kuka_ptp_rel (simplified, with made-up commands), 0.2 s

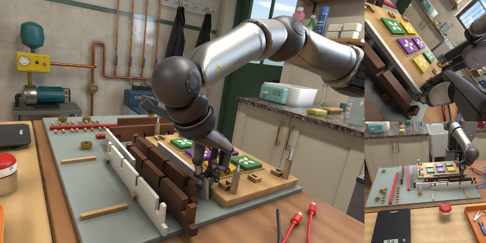R joints 106 13 31 47 150 103 11, 522 -173 50, 1 0 -100, -100 -4 -1, 2, tips 13 29 106, 17 44 105, 4 43 105, -9 34 56. Torso joints 756. Base. Camera 801 133 261, -55 -80 -25, -83 54 12

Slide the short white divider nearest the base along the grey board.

PTP_REL {A1 -1.15, A2 -1.73, A3 3.99, A4 -0.39, A5 -1.16, A6 0.33, A7 3.70}
GRIP(0.0)
